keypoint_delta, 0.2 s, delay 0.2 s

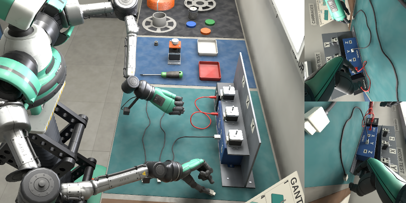R 181 940 599, 72 59 -36, 45 0 89, 14, tips 15 27 124, 15 67 126, 6 44 74, -10 40 66, -22 39 59. L 98 891 918, 63 58 51, -62 0 78, 14, tips 15 -26 124, 15 -67 125, 7 -44 75, -10 -40 66, -21 -39 60. Base. Camera 1840, 0 68 73, 100 0 0

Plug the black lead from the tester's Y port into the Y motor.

R500500500502500505498500496t500500500i499500500m500500500r500500499l500500499 L507506529444500533459500550t500501500i500500500m500500500r500500500l500500500 B500500500
